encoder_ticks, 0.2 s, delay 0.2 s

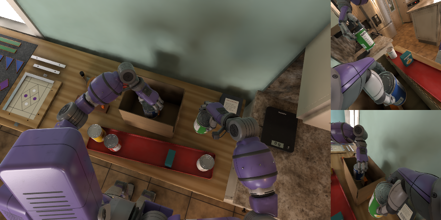R joints 121 73 -104 104 111 -59 0, 440 -260 370, -12 20 -97, 85 53 0, 65, tips 15 7 125, 21 86 126, 4 88 125, -13 82 122. L joints 69 17 -48 75 85 -90 -52, 468 -1 242, -4 1 -100, 17 99 0, 65, tips 14 -8 125, 21 -87 126, 4 -88 125, -13 -82 121. Torso joints 534. Base. Camera 135 -186 1219, 33 10 -94, 31 -95 1
3422,2884,868,3231,3314,1378,2044,65,15,7,125,21,86,126,4,88,125,-13,82,122,2838,2241,1497,2906,3012,1022,1456,65,14,-8,125,21,-87,126,4,-88,125,-13,-82,121,534,0,0,2048

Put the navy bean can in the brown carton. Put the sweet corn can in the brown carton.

3422,2884,869,3231,3314,1377,2045,49,17,49,116,20,62,122,5,71,122,-12,77,121,2762,2240,1477,2878,2973,1088,1388,50,16,-54,113,20,-60,122,5,-71,122,-13,-77,121,534,0,0,2048
